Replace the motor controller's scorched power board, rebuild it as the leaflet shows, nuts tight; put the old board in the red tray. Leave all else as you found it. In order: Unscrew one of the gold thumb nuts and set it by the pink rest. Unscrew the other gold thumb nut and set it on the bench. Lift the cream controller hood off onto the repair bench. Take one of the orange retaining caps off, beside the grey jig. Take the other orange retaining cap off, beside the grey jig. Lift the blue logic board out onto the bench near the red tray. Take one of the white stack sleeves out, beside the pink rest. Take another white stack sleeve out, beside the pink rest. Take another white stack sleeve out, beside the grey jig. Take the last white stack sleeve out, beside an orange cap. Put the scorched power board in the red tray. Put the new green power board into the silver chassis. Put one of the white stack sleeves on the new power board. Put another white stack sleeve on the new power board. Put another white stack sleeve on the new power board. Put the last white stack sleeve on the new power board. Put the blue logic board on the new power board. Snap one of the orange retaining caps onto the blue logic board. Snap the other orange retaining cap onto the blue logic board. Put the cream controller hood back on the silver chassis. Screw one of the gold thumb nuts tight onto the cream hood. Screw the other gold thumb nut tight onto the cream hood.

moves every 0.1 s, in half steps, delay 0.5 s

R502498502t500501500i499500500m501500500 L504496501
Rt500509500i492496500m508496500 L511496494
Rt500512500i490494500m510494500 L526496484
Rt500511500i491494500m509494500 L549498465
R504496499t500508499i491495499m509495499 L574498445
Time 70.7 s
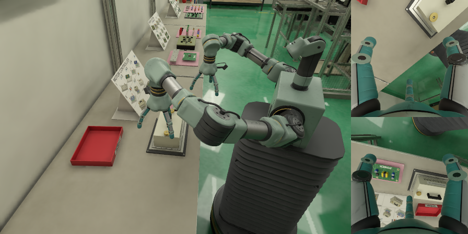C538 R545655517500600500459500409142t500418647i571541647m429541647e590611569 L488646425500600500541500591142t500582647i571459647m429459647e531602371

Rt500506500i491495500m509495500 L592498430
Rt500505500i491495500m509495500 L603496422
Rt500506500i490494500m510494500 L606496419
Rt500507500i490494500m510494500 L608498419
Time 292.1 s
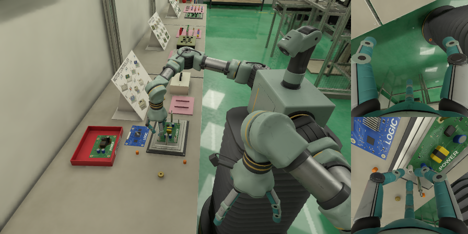C538 R482684460501600500599498488025t500479646i518510647m482510647e518613520 L546630329500600500495500600142t500582647i571459647m429459647e596601290

R499522630500500502500
R501522630
R501520630
R502520632
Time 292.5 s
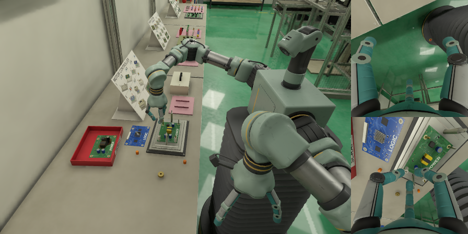C538 R482673472501600500599499488025t500479646i518510647m482510647e523606529 L546630329500600500495500600142t500582647i571459647m429459647e596601290

R499520630
R499522630
R501522630
R501522630
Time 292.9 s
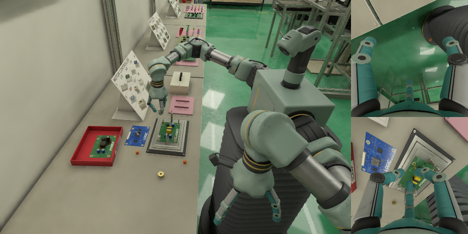C538 R482676494501600499599499488025t500479646i518510647m482510647e532609543 L546630329500600500495500600142t500582647i571459647m429459647e596601290

R501522630
R500526624502500502500
R501532613
R502538583
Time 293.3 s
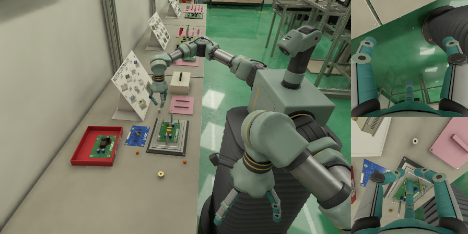C538 R482680515501600499599499488025t500479646i518510647m482510647e541612553 L546630329500600500495500600142t500582647i571459647m429459647e596601289

R502540550
R502528522
hold
hold
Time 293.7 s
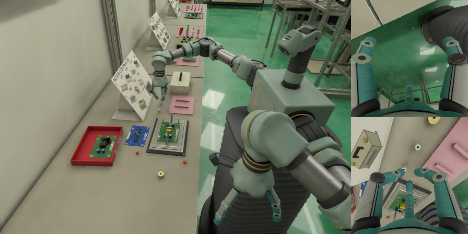C538 R481685537501600499599499488025t500479646i518510647m482510647e548614559 L546630329500600500495500600142t500582647i571459647m429459647e596601289

hold
hold
hold
hold
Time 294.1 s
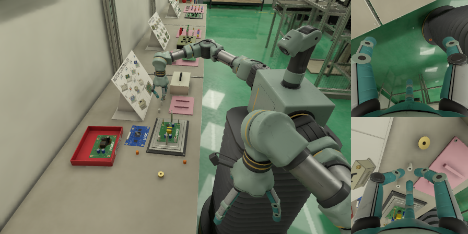C538 R481691549500600500599500488025t500479646i518510647m482510647e549618561 L546630329500600500495500600142t500582647i571459647m429459647e596601290

hold
hold
R504498497
R503498495
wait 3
R502510500
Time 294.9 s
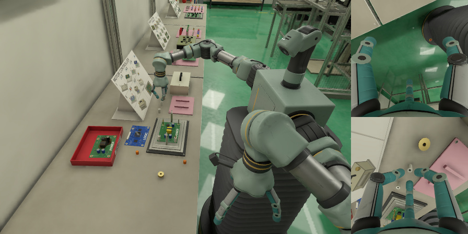C538 R481692549500600500599500488025t500479646i518510647m482510647e549618561 L546630329500600500495500600142t500582647i571459647m429459647e596601290

R504522499
R504536499
R504542499
R504540499
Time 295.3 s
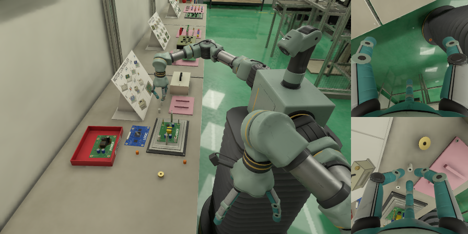C538 R481692548500600500599500488025t500479646i518510647m482510647e549618561 L546630329500600500495500600142t500582647i571459647m429459647e596601290

R504532499
R502518500
hold
hold
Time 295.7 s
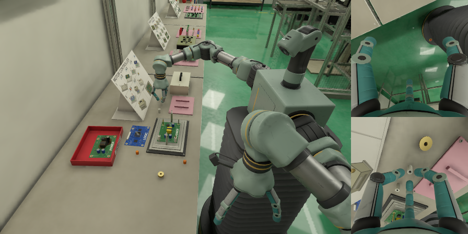C538 R482696548500600500599500488025t500479646i518510647m482510647e549620561 L546630329500600500495500600142t500582647i571459647m429459647e596601290

hold
Rt500504500i496498500m503498500
Ri495498500m504497500
Rt500505500i495497500m504497500
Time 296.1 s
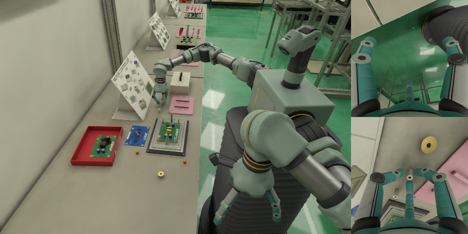C538 R482702548500600500599500488025t500479646i518510647m482510647e549623560 L546630329500600500495500600142t500582647i571459647m429459647e596601290

Rt500504500i495497500m504497500
Rt500504500i495497500m505498500
Rt500504500i495497500m505498500
Ri499499499m501500499
Rt500504498i492496496m507496496
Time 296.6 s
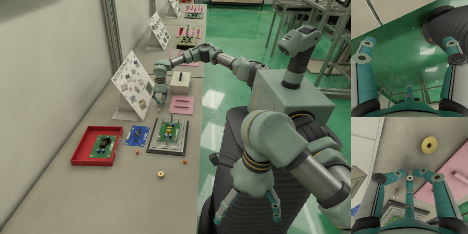C538 R482702548500600500599500488018t500483646i515509647m485509647e548623560 L546630329500600500495500600142t500582647i571459647m429459647e596601290

Rt500509495i486492491m513492492
Rt500513492i481489487m518489488
R502496500i482490488
R502486500i483491489
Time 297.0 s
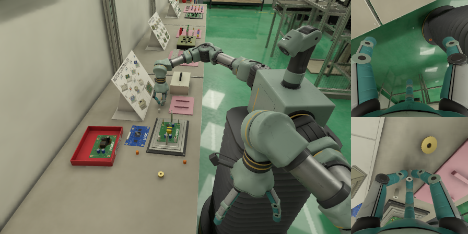C538 R482702548500600500599500488011t500487647i511506648m488507647e548623560 L546630329500600500495500600142t500582647i571459647m429459647e596601290

R502470500i483492490
R504444497m517490489
R508424488
R520416462
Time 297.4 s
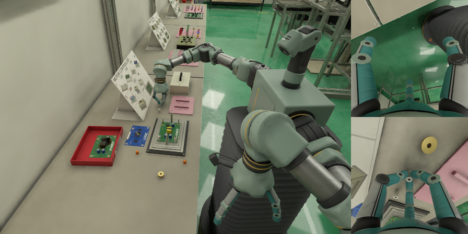C538 R482702548500600500599500488007t500488646i510505646m489506646e548623560 L546630329500600500495500600142t500582647i571459647m429459647e596601290

R533422434e513460506
R546434409e511466504
R552446398e506470501
R555454391
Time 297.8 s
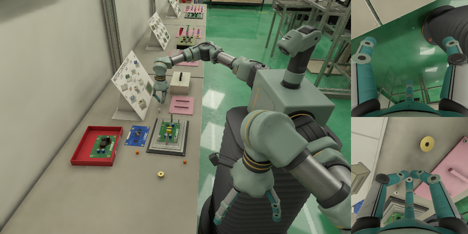C538 R482696548500600500599500488007t500488645i510505646m489506646e549621561 L546630329500600500495500600142t500582647i571459647m429459647e596601290

R556456389
R555456389
R555456391
R555456391
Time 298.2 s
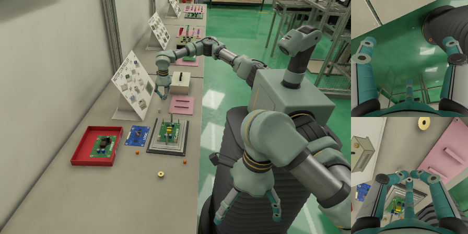C538 R487684537500600500599500488007t500488645i510505646m489506646e552615562 L546630329500600500495500600142t500582647i571459647m429459647e596601289

R555458391
R555470391t500511494i482493489
R552490398
R538534427
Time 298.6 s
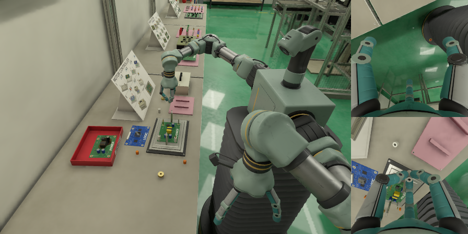C538 R496677518500600501599500488007t500488645i510505646m489506646e552611562 L546630329500600500495500600142t500582647i571459647m429459647e596601289

R524570460
R510580486e482540491
R504566497t500507496i488496493m512493493e489528494
R502538502e493516495
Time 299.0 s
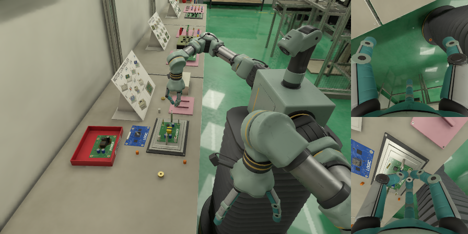C538 R505671500500600501599500488007t500488645i509505646m489506646e547608557 L546630329500600500495500600142t500582647i571459647m429459647e596601289

R502516502m513493493
Ri488496494
hold
hold
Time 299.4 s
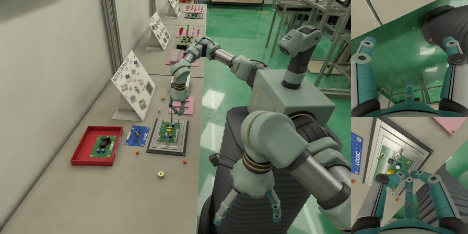C538 R508681492500600501599500488007t500488645i509505646m489506646e541612554 L546630329500600500495500600142t500582647i571459647m429459647e596601289

hold
hold
hold
R500500502
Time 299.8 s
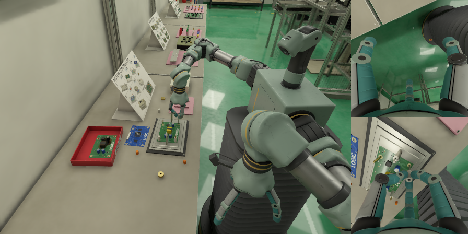C538 R508685492500600500599500488008t500488645i509506646m488506646e541614553 L546630329500600500495500600142t500582647i571459647m429459647e596601290

hold
hold
R502498502
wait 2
R502500502498500500500
R503502504494500499500
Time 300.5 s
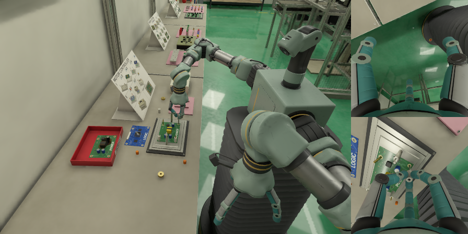C538 R508685492500600500599500488008t500488645i509506646m488506646e541614554 L546630329500600500495500600142t500582647i571459647m429459647e596601289

R503508506
R503510504
R503512504498500500500
R502510502
R502512502
R502512500
R500512502
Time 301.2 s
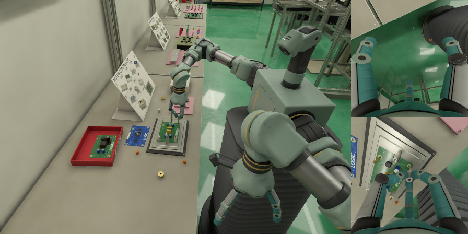C538 R508686493501600498599499488008t500488645i509506646m488506646e542615555 L546630329500600500495500600142t500582647i571459647m429459647e596601289

R500510502t499507497i488495494m514493492
R502510502
R502512500
R502512500
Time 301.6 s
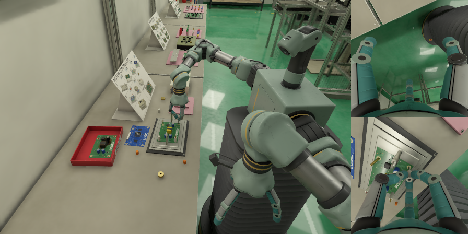C538 R508688493501600497599499488008t500488645i509506646m488506646e542616555 L546630329500600500495500600142t500582647i571459647m429459647e596601289

R502512502
R502512502
R502512502
R502512502
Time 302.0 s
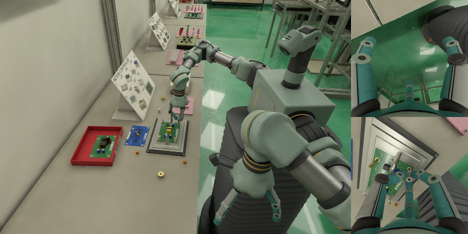C538 R508690493501600497599499488008t500488646i509506646m488506646e542617555 L546630329500600500495500600142t500582647i571459647m429459647e596601289

R502510500
R502508500
hold
hold
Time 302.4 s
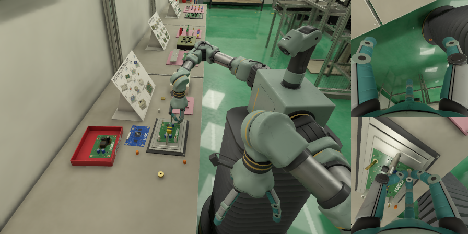C538 R508692493501600497599499488008t500488646i509506646m488506646e542619555 L546630329500600500495500600142t500582647i571459647m429459647e596601289

R502500502t499508496i487494493m515493491
Rt499510495i486493491m516492490
Rt499507497i488495494m514493492
Rt499506497i490496495m511494494
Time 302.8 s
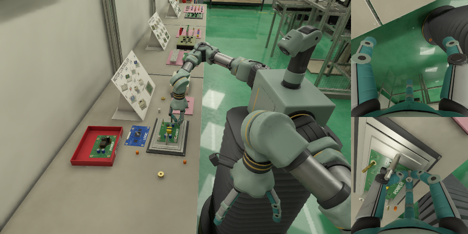C538 R508695493501600497599499488008t500488646i509506646m488506646e541620554 L546630329500600500495500600142t500582647i571459647m429459647e596601289

Rt500502499i497499498m504498498
Rt500499500i501500500m499500500
Rt500498500i502501500m498501500
Rt500497500i503502500m498502500
